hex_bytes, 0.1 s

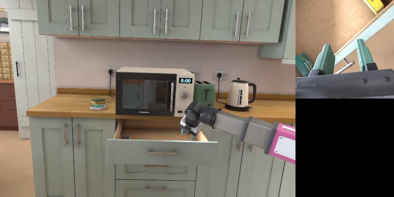R 223 418 1074, 1 82 57, 79 34 -51, 45. Camera 1284, 1 22 98, 100 -3 0

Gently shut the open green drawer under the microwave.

77A8017EE8648698A585C
